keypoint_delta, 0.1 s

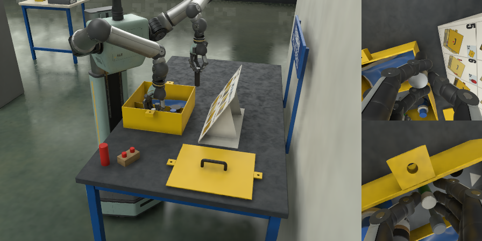R -123 811 1528, -14 99 8, -86 -16 49, 17, tips 0 -9 143, 23 26 146, 0 25 146, -23 26 146. L 101 674 1764, 0 100 -1, 83 -1 -56, 24, tips 0 17 144, 23 6 142, 0 -25 147, -23 8 142. Base. Camera 912, 0 49 87, 100 -1 0

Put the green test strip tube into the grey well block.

R500504500488497506513502492t500512494i500500500m500483495r500499500 L500500500487500508512499492t500488495i500500500m500521492r500500500 B500500500
